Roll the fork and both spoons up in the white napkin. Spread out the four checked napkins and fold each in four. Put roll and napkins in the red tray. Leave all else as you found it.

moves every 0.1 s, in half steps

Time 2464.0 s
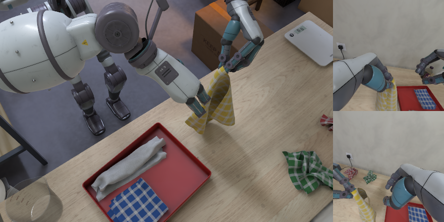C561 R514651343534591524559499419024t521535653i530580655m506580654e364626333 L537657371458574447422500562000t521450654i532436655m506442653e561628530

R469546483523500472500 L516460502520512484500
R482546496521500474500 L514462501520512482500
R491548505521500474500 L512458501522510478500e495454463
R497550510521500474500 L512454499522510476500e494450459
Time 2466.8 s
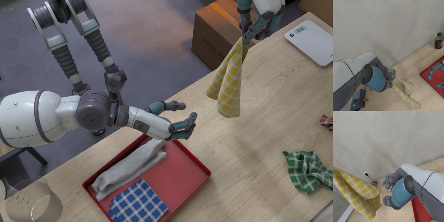C561 R511681348574540554559500419024t521536653i530580655m506580654e341670336 L546629374499600500441500581000t520449653i532436655m506442653e555600506

hold
hold
hold
hold
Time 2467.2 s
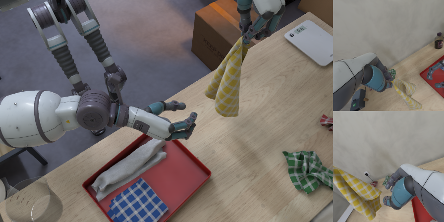C561 R511681348574540554559500419024t521536653i530580655m506580654e341670336 L546629374499600500441500581000t520449653i532436655m506442653e555600506

hold
hold
hold
hold
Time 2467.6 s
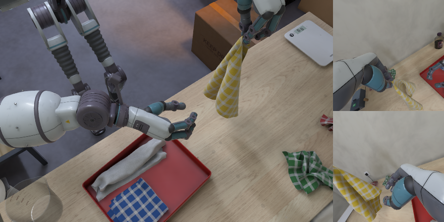C561 R511681348574540554559500419024t521536653i530580655m506580654e341670336 L546629374499600500441500581000t520449653i532436655m506442653e555600506

hold
hold
hold
hold
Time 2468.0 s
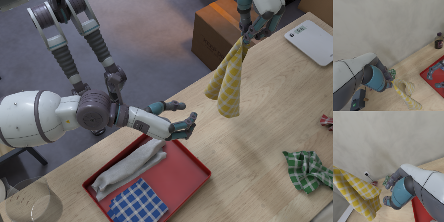C561 R511681348574540554559500419024t521536653i530580655m506580654e341670336 L546629374499600500441500581000t520449653i532436655m506442653e555600506

hold
hold
hold
hold
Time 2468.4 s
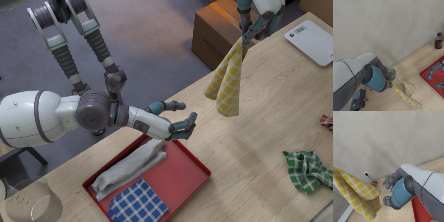C561 R511681348574540554559500419024t521536653i530580655m506580654e341670336 L546629374499600500441500581000t520449653i532436655m506442653e555600506

hold
hold
hold
hold
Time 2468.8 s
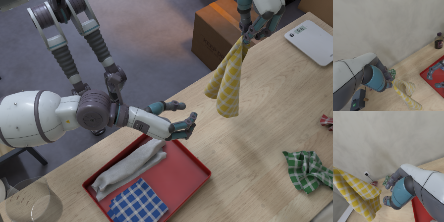C561 R511681348574540554559500419024t521536653i530580655m506580654e341670336 L546629374499600500441500581000t520449653i532436655m506442653e555600506

hold
hold
hold
hold
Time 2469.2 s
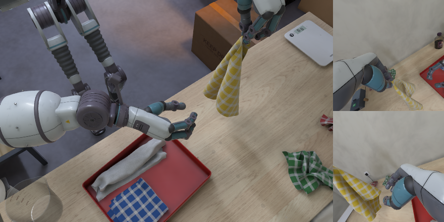C561 R511681348574540554559500419024t521536653i530580655m506580654e341670336 L546629374499600500441500581000t520449653i532436655m506442653e555600506

hold
hold
hold
hold
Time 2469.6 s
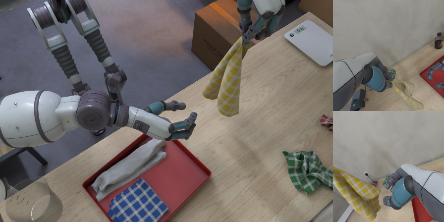C561 R511681348574540554559500419024t521536653i530580655m506580654e341670336 L546629374499600500441500581000t520449653i532436655m506442653e555600506

hold
hold
hold
hold
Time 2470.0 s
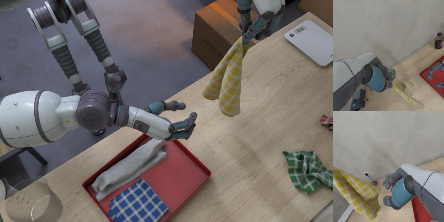C561 R511681348574540554559500419024t521536653i530580655m506580654e341670336 L546629374499600500441500581000t520449653i532436655m506442653e555600506

hold
hold
hold
hold
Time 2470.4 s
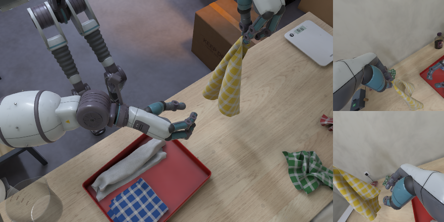C561 R511681348574540554559500419024t521536653i530580655m506580654e341670336 L546629374499600500441500581000t520449653i532436655m506442653e555600506

hold
hold
hold
hold
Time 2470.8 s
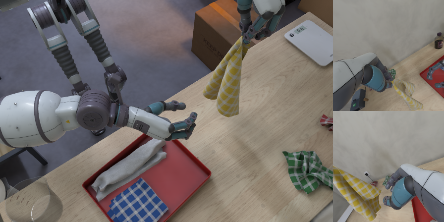C561 R511681348574540554559500419024t521536653i530580655m506580654e341670336 L546629374499600500441500581000t520449653i532436655m506442653e555600506

hold
hold
hold
hold
hold
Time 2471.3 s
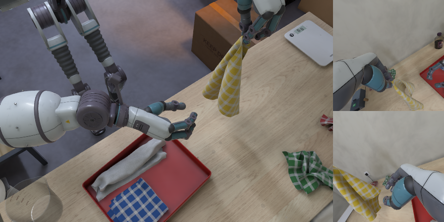C561 R511681348574540554559500419024t521536653i530580655m506580654e341670336 L546629374499600500441500581000t520449653i532436655m506442653e555600506

L500500500505500494500
L500500500509500487500
R500500500 L498500498514500481500e486470475
L496502496518500478500
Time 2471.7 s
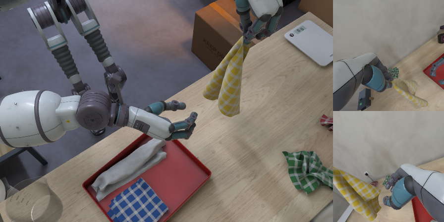C561 R511681348574540554559500419024t521536653i530580655m506580654e341670336 L546629374509599507441500581000t520449653i532436655m506442653e553598503

L496500496519500474500
L496502498521500472500
L498502500523500470500
L498502498523500468500e474464457
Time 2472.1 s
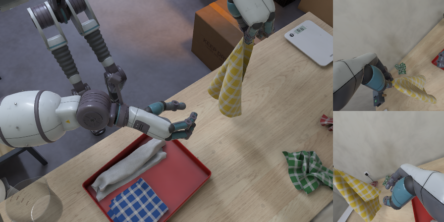C561 R511681348574540554559500419024t521536653i530580655m506580654e341670336 L547629374529593522441500581000t520449653i532436655m506442653e549591495

L498502498523500468500
L496502500523500470500
L496502500521500474500
L498504498518500476500
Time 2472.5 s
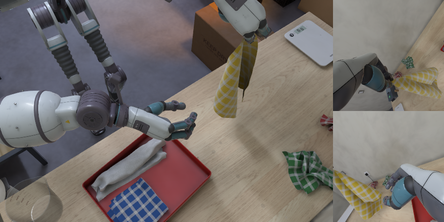C561 R511681348574540554559500419024t521536653i530580655m506580654e341670336 L547629374547581535441500581000t520449653i532436655m506442654e544585487

L500504498514500481500e482480474
L500502500509500485500
hold
hold
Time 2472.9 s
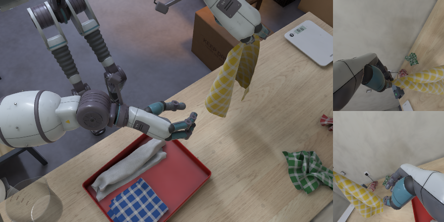C561 R511681348574540554559500419024t521536653i530580655m506580654e341670336 L547629375554574539441500581000t520449653i532436655m506442654e542582483

L500500500
hold
hold
hold
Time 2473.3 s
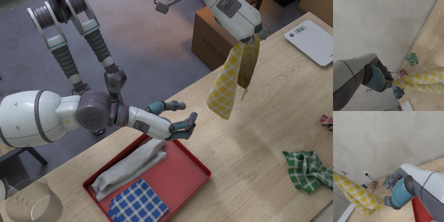C561 R511681348574540554559500419024t521536653i530580655m506580654e341670336 L547629375554575539441500581000t520449653i532436655m506442654e542582483

hold
hold
hold
hold
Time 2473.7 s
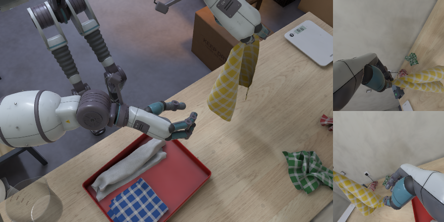C561 R511681348574540554559500419024t521536653i530580655m506580654e341670336 L547629375554575539441500581000t520449653i532436655m506442654e542582483

hold
hold
hold
hold
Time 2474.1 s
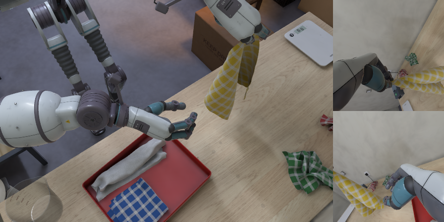C561 R511681348574540554559500419024t521536653i530580655m506580654e341670336 L547629375554575539441500581000t520449653i532436655m506442654e542582483

hold
hold
hold
hold
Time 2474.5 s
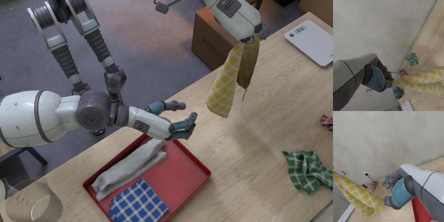C561 R511681348574540554559500419024t521536653i530580655m506580654e341670336 L547629375554575539441500581000t520449653i532436655m506442654e542582483

hold
hold
hold
L500498498498498504500
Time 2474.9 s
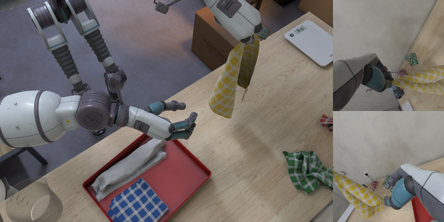C561 R511681348574540554559500419024t521536653i530580655m506580654e341670336 L547629375554575539441500581000t520449653i532436655m506442654e542582483

L502498498493492509500
L504498498489488513500
L504498496487486515500
L504496496482484516500
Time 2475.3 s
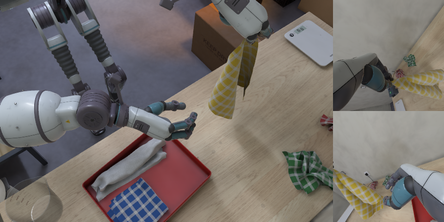C561 R511681348574541554559500419024t521536653i530580655m506580654e341670336 L548629374543583537434501575000t520449653i532436655m506442654e543584483

L502496496480482518500e505506507
L502494496480480520500
L504494496480478520500
L504496496478476520500
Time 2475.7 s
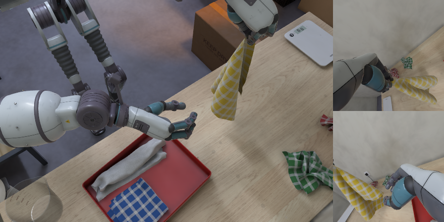C561 R511681348574540554559500419024t521536653i530580655m506580654e341670336 L547628373525592529423501564000t520449653i532436655m506442654e545586485

L504498496476476518500
L504498496476476518500
L504496496476476516500
L502496496478476516500e507508513
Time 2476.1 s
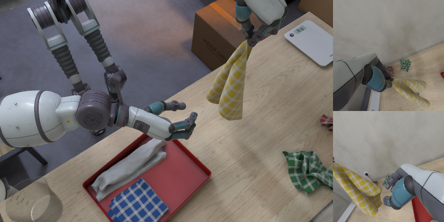C561 R511681348574540554559500419024t521536653i530580655m506580654e341670336 L547628371509598515413500550000t520449653i532437655m506442654e547590488

L500498496479476514500
L500498496479476510500
L500498498481478506500
L500498498482478504500
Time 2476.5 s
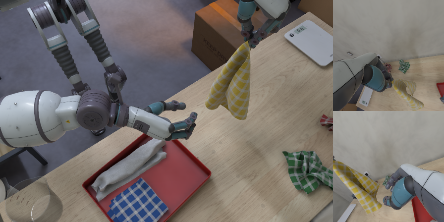C561 R511681348574540554559500419024t521536653i530580655m506580654e341670336 L547628370500600502406500534000t520449653i532437655m506442654e548591490

L500498498482476502500
L500500496482474500500e500498502
L498500496484474500500
L496498496482472498500
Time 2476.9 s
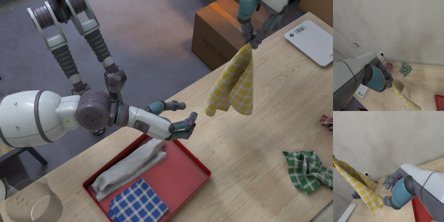C561 R511681348574540554559500419024t521536653i530580655m506580654e341670336 L547627369500599489401502516000t520449653i532437655m506442654e549592491

L496498496482468498500
L496498496482468498500
L498500496482468498500e493492489
L498500498482466498500
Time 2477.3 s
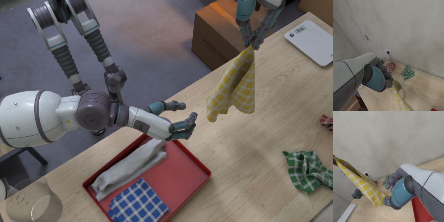C561 R511681348574540554559500419024t521536653i530580655m506580654e341670336 L547627367506597475400504492000t520449653i532437655m506442654e548591489

L496498498482466498500
L494500495482468496500
L497502494484470497500
L496502496486470499500e492494481
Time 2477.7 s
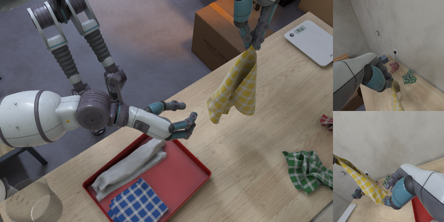C561 R511681348574541554559500419024t521536653i530580655m506580654e341670336 L546627366514593466405503469000t519449653i532437655m506442654e547591485

L498500496486472499500
L496498496488476497500
L496500498490480499500
L498500498492482499500
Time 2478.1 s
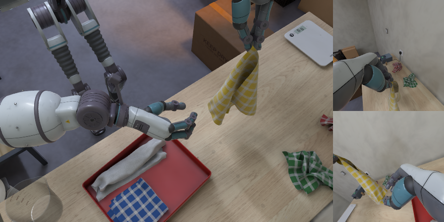C561 R511681348574540554559500419024t521536653i530580655m506580654e341670336 L546627365521590461411501455000t519449653i532437655m506442654e545590482

L500500498494486499500
hold
hold
L500500500500498500500
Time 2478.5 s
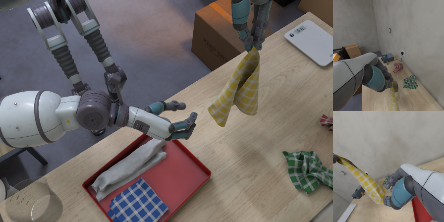C561 R511681348574540554559500419024t521536653i530580655m506580654e341670336 L546627365524588460414500449000t519449653i532437655m506442654e545590480

hold
hold
hold
hold
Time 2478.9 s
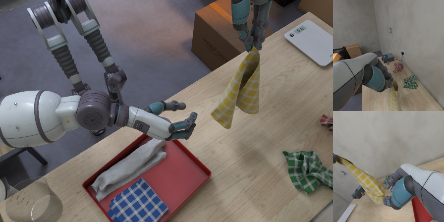C561 R511681348574540554559500419024t521536653i530580655m506580654e341670336 L546627365524588460414500449000t519449653i532437655m506442654e545590480

hold
hold
hold
hold
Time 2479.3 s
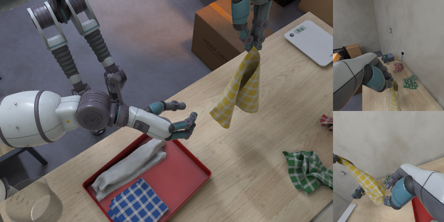C561 R511681348574540554559500419024t521536653i530580655m506580654e341670336 L546627365524588460414500449000t519449653i532437655m506442654e545590480

hold
hold
hold
hold
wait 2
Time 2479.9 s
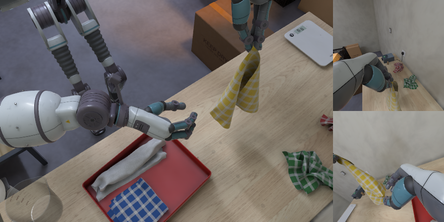C561 R511681348574540554559500419024t521536653i530580655m506580654e341670336 L546627365524588460414500449000t519449653i532437655m506442654e545590480

hold
hold
hold
hold
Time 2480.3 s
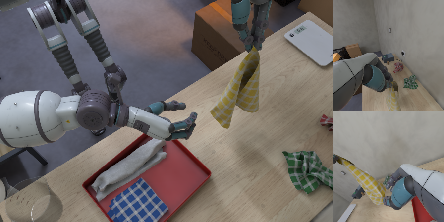C561 R511681348574540554559500419024t521536653i530580655m506580654e341670336 L546627365524588460414500449000t519449653i532437655m506442654e545590480

hold
hold
L500500500500502498500
L500500502502506496500
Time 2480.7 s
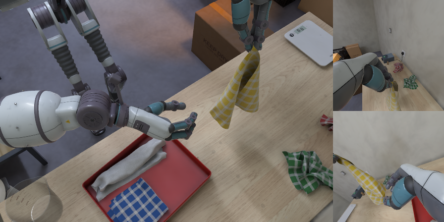C561 R511681348574540554559500419024t521536653i530580655m506580654e341670336 L546627365524588460414500449000t519449653i532437655m506442654e545590480

L500500502503512494500
L500500502503518490500e502494516
L500500502503520488500
L502498502503522484500
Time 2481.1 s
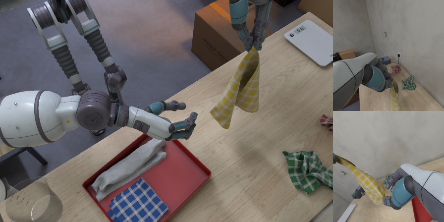C561 R511681348574540554559500419024t521536653i530580655m506580654e341670336 L546627365525588459409507459000t519449653i532437655m506442654e546589483

L502502502504526482500
L502502502504528482500
L502500502504528480500e509500535
L502500504504530480500
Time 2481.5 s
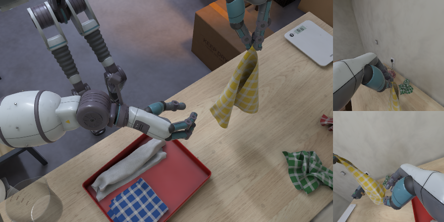C561 R511681348574540554559500419024t521536653i530580655m506580654e341670336 L547627365528586457405521478000t519449653i532437655m506442654e548590489

L500500504504530478500
L502500504504530478500
L500500502502532478500
L502502504502532478500e524540542
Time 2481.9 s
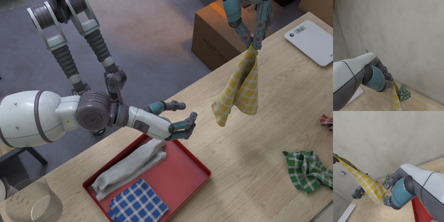C561 R511681348574540554559500419024t521536653i530580655m506580654e341670336 L547626366532582453407536500000t519449653i532437655m506442654e550592497

L503504506502530478500
L506504505500528478500
L502502504500526478500
L502502504498524480500
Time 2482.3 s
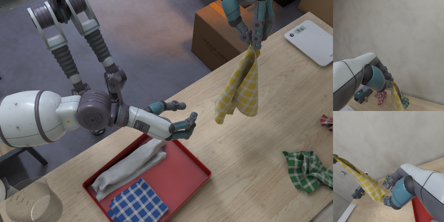C561 R511681348574541554559500419024t521536653i530580655m506580654e341670336 L548627366535578448416551519000t519449653i532437655m506442654e554599506

L502502504498524482500
L504504504496522482500
L504502504494522479500e508522541
L504502502490522479500
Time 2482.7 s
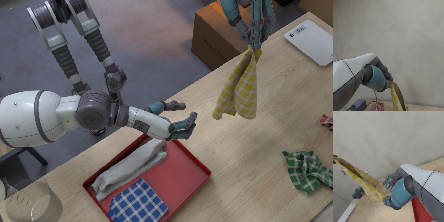C561 R511681348574541554559500419024t521536653i530580655m506580654e341670336 L548627367537571440428563531000t519449653i532437655m506442654e556603514

L506502503488522477500
L506506505484522474500
L506506505482522474500
L506506503482524474500e508546543
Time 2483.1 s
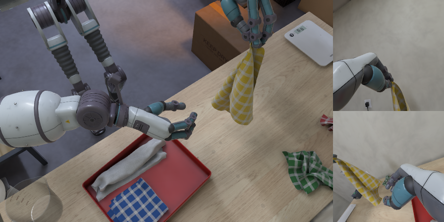C561 R511681348574541554559500419024t521536653i530580655m506580654e341670336 L549627367538558428446577534000t519449653i532438655m506441654e558612522

L508506503480524474500
L508506503480522474500
L508506503480520476500
L508506501480520476500e504540522
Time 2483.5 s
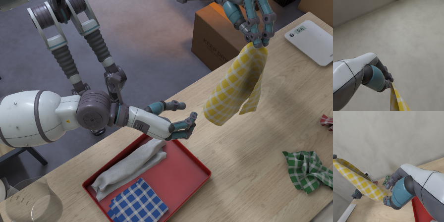C561 R511681348574541554559500419024t521536653i530580655m506580654e341670336 L550627367535541416467589530000t519449653i532438655m506441654e560621530

L508506501480520478500
L508504499484518480500
L508506499486516483500
L506502501487512487500
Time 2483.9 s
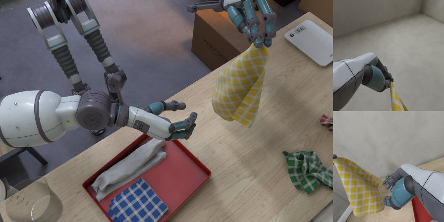C561 R511681348574540554559500419024t521536653i530580655m506580654e341670336 L551627366529526408484596522000t519449653i532438655m506441654e560628533

L504502500489510491500
L502500500495506493500
hold
L500500498
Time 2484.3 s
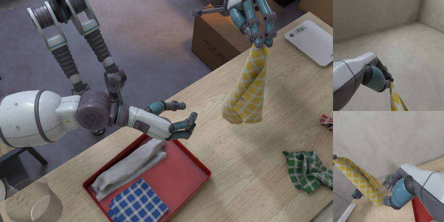C561 R511681348574540554559500419024t521536653i530580655m506580654e341670336 L552627367526520406490598518000t519449653i532438655m506441654e560631534

hold
hold
hold
hold
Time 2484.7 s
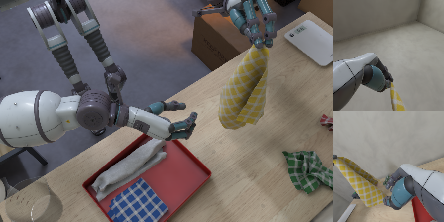C561 R511681348574540554559500419024t521536653i530580655m506580654e341670336 L551627366526520406489598518000t519449653i532438655m506441654e561631533

hold
hold
hold
hold
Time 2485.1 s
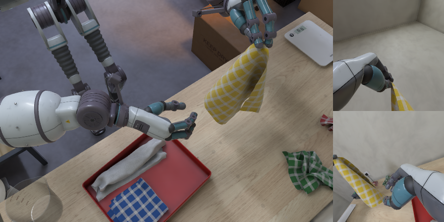C561 R511681348574540554559500419024t521536653i530580655m506580654e341670336 L551627366526520406489598518000t519449653i532438655m506441654e561631533

hold
hold
hold
hold
